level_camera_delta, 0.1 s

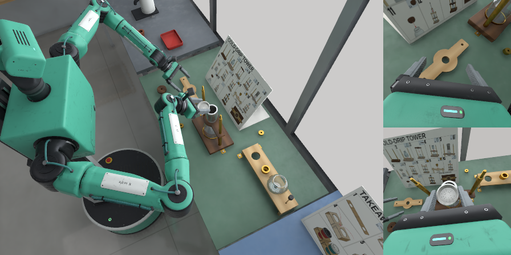R -25 934 637, 68 63 37, 48 -1 -88, 55. L -143 1156 959, 65 68 -35, -48 0 -88, 104. Base. Camera 1215, -7 87 49, 100 8 0

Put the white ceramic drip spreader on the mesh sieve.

R527503513500500500490 L500500500 B500500500
